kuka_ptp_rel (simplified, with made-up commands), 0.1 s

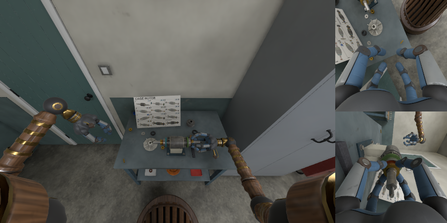R joints 86 26 -89 77 117 -93 -61, 537 -194 113, 1 100 0, 64 -1 77, 41, tips 0 -29 178, 31 -1 179, 1 31 179, -30 1 179. L joints 91 59 -81 121 89 -101 46, 493 396 284, 0 -42 -91, -96 -27 12, 47, tips 0 34 178, 33 0 179, 0 -33 179, -33 0 179. Torso joints 470. Base. Head 0 46. Camera 115 1 895, 69 0 -72, 0 -100 0

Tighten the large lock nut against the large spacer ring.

R: PTP_REL {A1 -0.49, A2 1.44, A3 -1.42, A4 -0.07, A5 1.82, A6 0.93, A7 10.52}
R: GRIP(26.0)
L: PTP_REL {A1 -0.06, A2 0.06, A3 0.08, A4 0.00, A5 0.08, A6 -0.03, A7 0.06}
L: GRIP(47.8)
SET_torso({t1 -0.8})
